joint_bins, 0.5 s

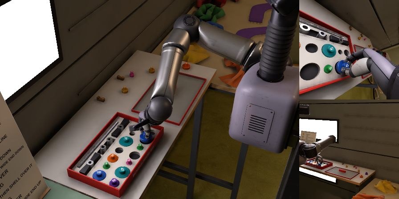R joints 106 3 67 112 79 97 -29, 389 56 51, 0 0 -100, 71 -70 0, 13, tips 13 26 104, 20 50 106, 6 52 106, -8 35 49. Torso joints 809. Base. Camera -40 882 914, 35 -71 -61, -89 -45 0

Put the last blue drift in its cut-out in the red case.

127 126 125 129 124 127 133 1 128 128 128 128 128 128 128 128 128 128 128 128 128 128 128 128
